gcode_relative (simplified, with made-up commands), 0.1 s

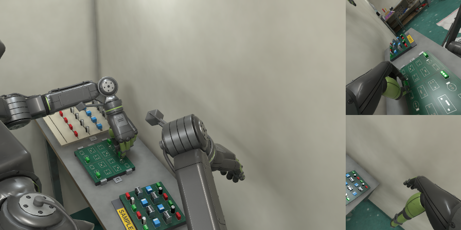R 411 -269 309, 0 0 -100, 100 0 0, 96, tips 15 -12 123, 21 106 124, 4 106 125, -13 107 122, -28 104 102. L 508 181 31, 0 -4 -100, 14 99 -4, 3, tips 15 -34 124, 16 -58 125, 7 -45 63, -10 -42 56, -22 -42 51. Base. Camera -88 -646 940, 57 57 -59, 73 -68 6

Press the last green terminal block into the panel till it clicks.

T2 G91 G1 X0.0 Y0.0 Z0.0 A0.0 B0.0 C0.0 S0.0
